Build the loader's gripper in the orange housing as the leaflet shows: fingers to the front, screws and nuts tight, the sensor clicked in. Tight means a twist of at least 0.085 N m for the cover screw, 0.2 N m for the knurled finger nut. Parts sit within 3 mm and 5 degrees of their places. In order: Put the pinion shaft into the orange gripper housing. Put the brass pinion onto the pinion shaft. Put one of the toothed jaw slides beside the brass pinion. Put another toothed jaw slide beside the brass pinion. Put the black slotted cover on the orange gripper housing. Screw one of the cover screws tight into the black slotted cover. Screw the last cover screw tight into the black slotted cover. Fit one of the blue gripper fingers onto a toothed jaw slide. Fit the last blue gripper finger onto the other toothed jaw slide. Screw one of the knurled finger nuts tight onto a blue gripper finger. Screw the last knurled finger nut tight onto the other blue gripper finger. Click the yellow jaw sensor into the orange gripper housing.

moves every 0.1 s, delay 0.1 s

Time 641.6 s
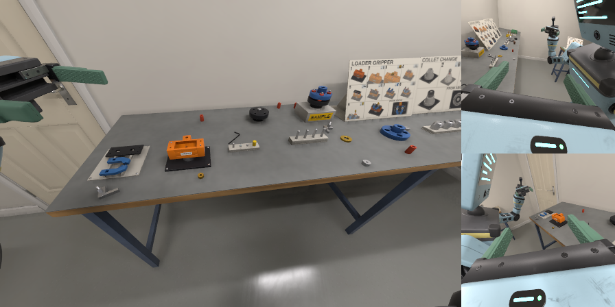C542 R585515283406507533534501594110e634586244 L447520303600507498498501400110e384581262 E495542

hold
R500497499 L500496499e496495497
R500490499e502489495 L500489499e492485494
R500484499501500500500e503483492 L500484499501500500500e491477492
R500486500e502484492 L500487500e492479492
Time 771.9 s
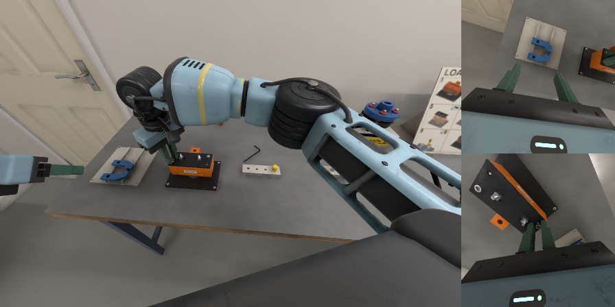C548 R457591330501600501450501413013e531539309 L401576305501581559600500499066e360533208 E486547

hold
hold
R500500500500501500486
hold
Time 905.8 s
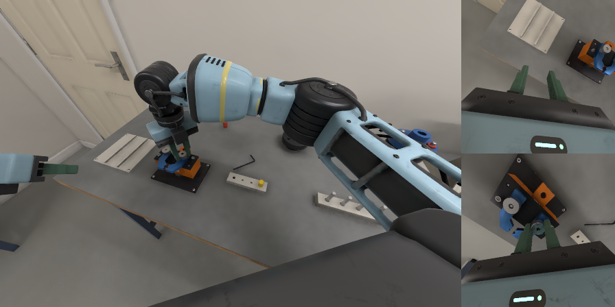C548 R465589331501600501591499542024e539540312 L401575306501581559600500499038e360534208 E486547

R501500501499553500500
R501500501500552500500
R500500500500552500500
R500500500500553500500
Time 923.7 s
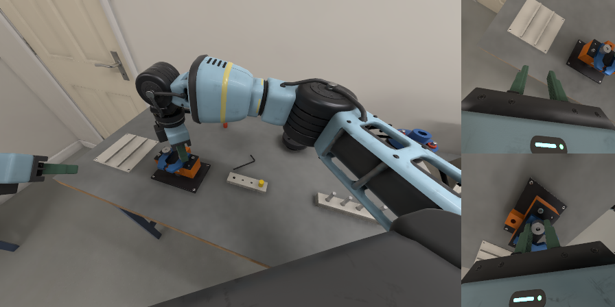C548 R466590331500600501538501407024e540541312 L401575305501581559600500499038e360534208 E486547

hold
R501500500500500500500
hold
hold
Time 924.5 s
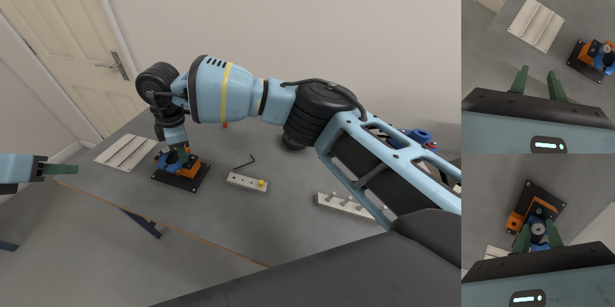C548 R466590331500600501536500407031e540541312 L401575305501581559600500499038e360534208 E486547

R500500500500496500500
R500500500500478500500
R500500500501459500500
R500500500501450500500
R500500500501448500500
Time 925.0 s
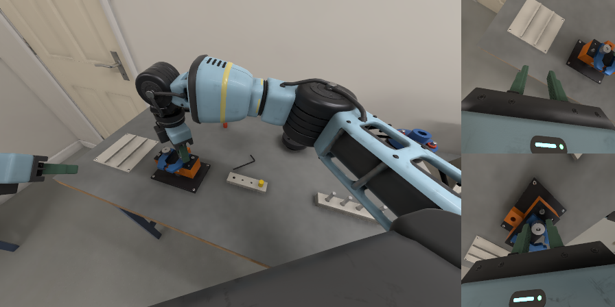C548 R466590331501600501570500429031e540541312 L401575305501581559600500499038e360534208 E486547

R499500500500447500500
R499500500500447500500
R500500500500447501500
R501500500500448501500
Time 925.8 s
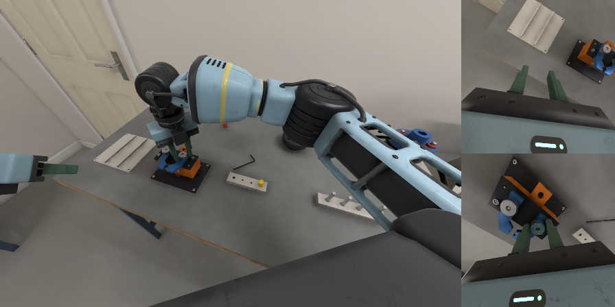C548 R466590331501600501579499562031e540541312 L401575305501581559600500499038e360534208 E486547

R500500500500448501500
R501500500500451501500
R501500500501469500500
R500500500501488500500
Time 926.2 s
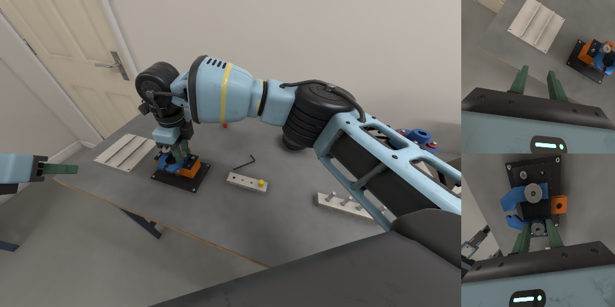C548 R466590331501600501509499600031e540541312 L401575305501581559600500499038e360534208 E486547

R499500500500498500500
hold
hold
R500500500500479500500
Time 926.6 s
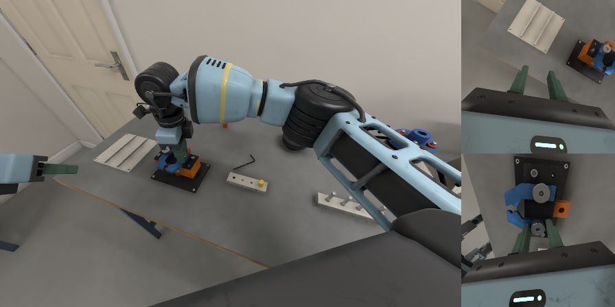C548 R466590331501600501504499600031e540541312 L401575305501581559600500499038e360534208 E486547

R500500500500457500500
R500500500500448500500
R500500500500448500500
R500500500501447501500
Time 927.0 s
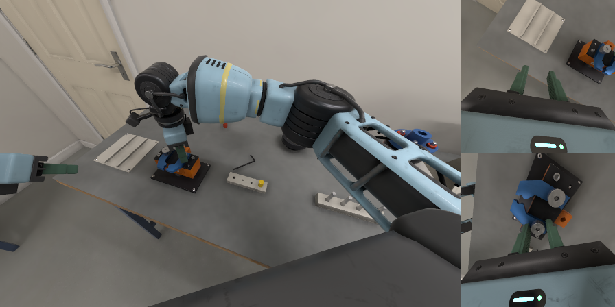C548 R466590331501600501448500585031e539542312 L401575305501581559600500499038e360534208 E486547

R500500500501447501500
R501500500500448500500
R500500500500448500500
R500500500500447500500
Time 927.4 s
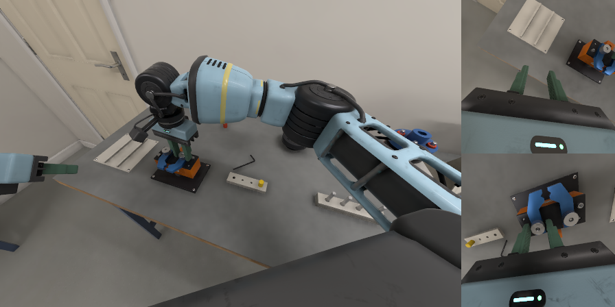C548 R466590331501600501406500533031e540542312 L401575305501581559600500499038e360534208 E486547

R500500500501447500500
R500500500501447500500
R500499500500448500500
R500499500500448500500
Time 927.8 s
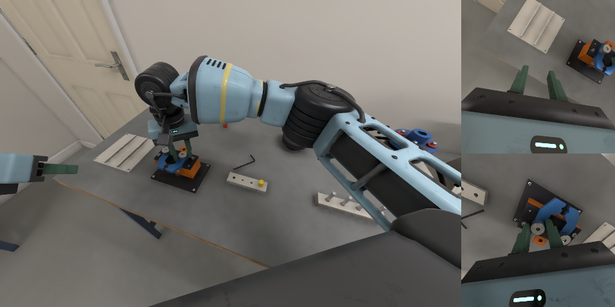C548 R466590331501600501414501449031e539542312 L401575305501581559600500499038e360534208 E486547

R500500500500451500500
R500501500500469500500
R500500500500488500500
hold
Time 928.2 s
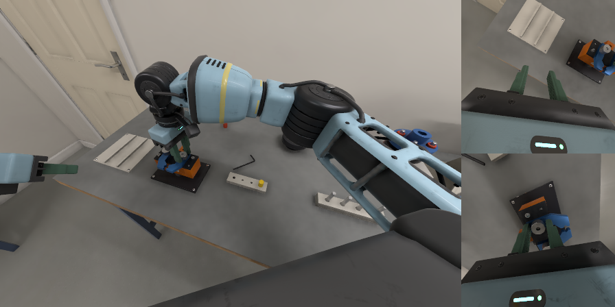C548 R466590331501600501455501411031e539542312 L401575305501581559600500499038e360534208 E486547

hold
R500500500500501500469
hold
hold
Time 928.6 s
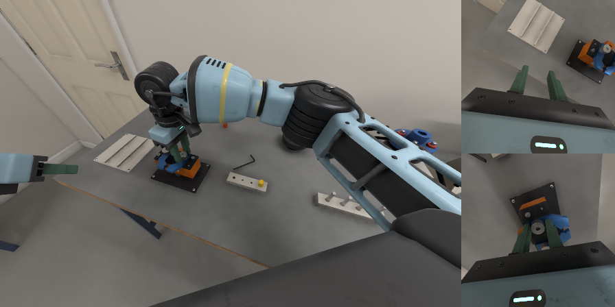C548 R466589331501600501455501411024e539542312 L401575305501581559600500499038e360534208 E486547

hold
R500500500500503500500
R500500500500521500500
R500500501500541500500
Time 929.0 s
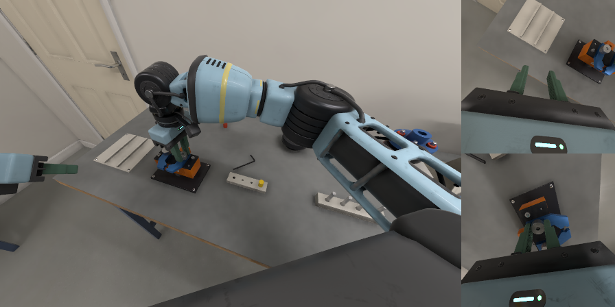C548 R466589331501600501444501417024e539542312 L401575305501581559600500499038e360534208 E486547

R500500501500551500500
R500500500500553500500
R501500500500553500500
R501500500499553500500e502497500
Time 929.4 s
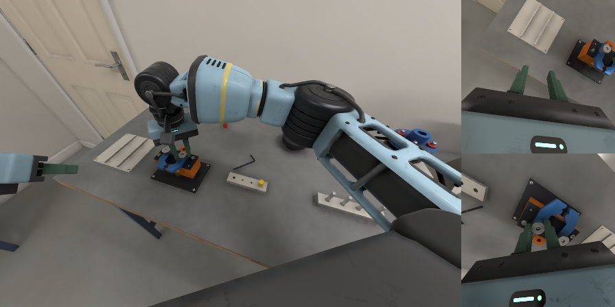C548 R466589331501600501405501469024e539542312 L401575305501581559600500499038e360534208 E486547

R500500500499553500500
R500501500499552500500
R500501500500552500500
R500501500500553500500
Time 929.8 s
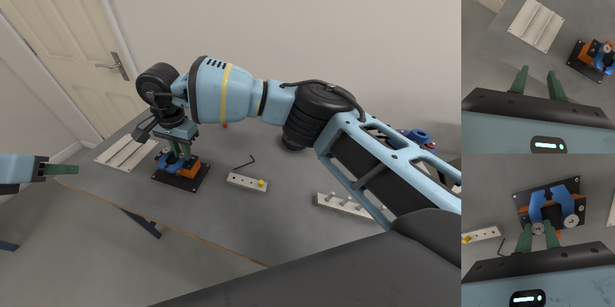C548 R466590331500600501410500544024e540541312 L401576306501581559600500499038e360534209 E486547

R500501500499553500500
R500501500499553500500
R500501500499553500500
R500501501499549500500
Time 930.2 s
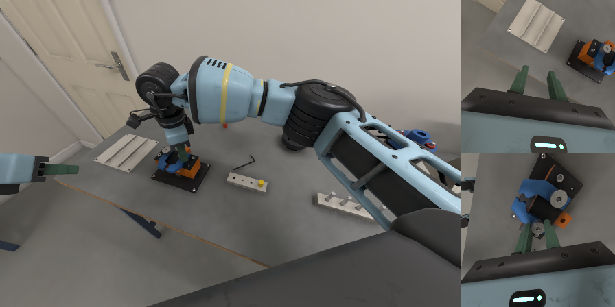C548 R466590331501600501477499597024e540541312 L401576306501581559600500499038e360534209 E486547

R500501501499531500500
hold
R500500501500502500500
hold
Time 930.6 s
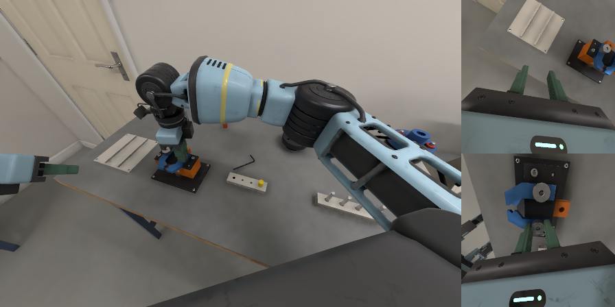C548 R466590331501600501505499600024e540541312 L401576306501581559600500499038e360534209 E486547

hold
R500500501499521500500
R500500501499543500500
R500500501499552500500
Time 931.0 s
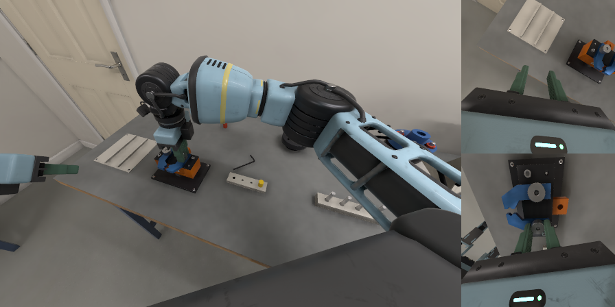C548 R466590331501600501535499594024e540541312 L401576306501581559600500499038e360534209 E486547

R500500501499553500500
R500500501499553500500
R500500501499553500500
R500500501499554500500
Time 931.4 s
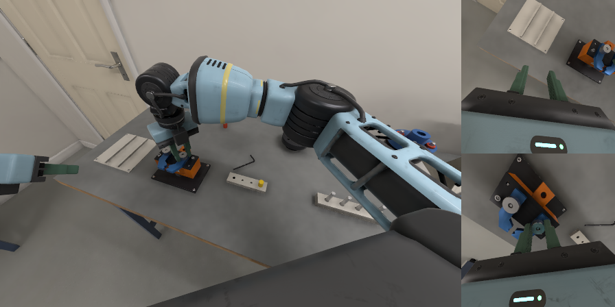C548 R466590331500600501590499543024e540542312 L401576306501581559600500499038e360534209 E486547

R500500501500554499500
R500500501500554500500
R500500500499554500500
R500500499499553500500
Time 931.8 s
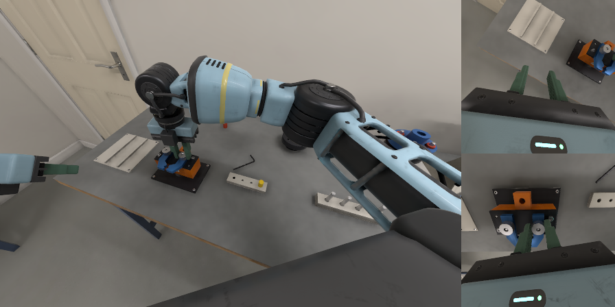C548 R466590331501600501594499467024e539541312 L401576306501581559600500499038e360534209 E486547

R500500499500553500500
R500500500500554500500
R500500501500550500500
R500500500500532500500
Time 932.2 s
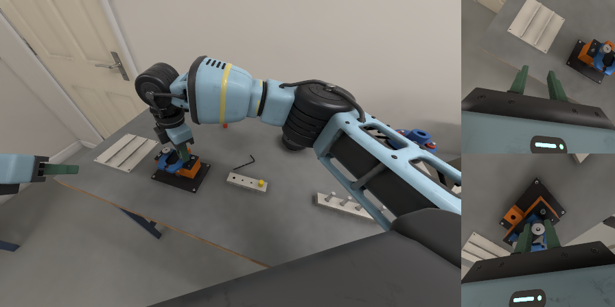C548 R466590331501600501546501411025e539541312 L401576306501581559600500499038e360534209 E486547

R500500500500513500500
hold
hold
R500500500500500500510
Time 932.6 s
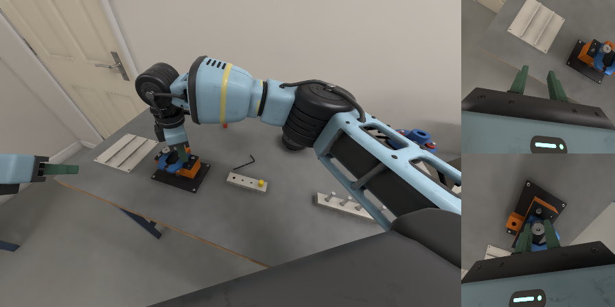C548 R466590331501600501536501407024e540541312 L401576306501581559600500499038e360534209 E486547

hold
hold
hold
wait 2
R500495500
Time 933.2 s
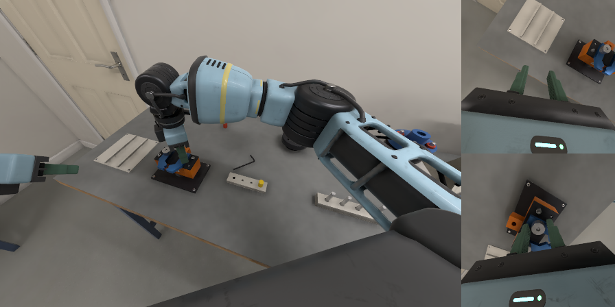C548 R466590331501600501536501407034e540541312 L401576306501581559600500499038e360534209 E486547

R500489500
R504485500500499499500
R510486498501498498500
R521490496502496496500
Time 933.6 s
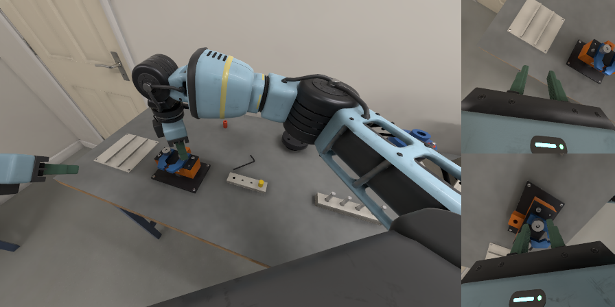C548 R468585331502600502537501407034e541538312 L401576306501581559600500499038e360534209 E486547

R531496494503493494500
R542503492504491491500e531492506
R548508491505490490500
R551511490506489489500e535491504
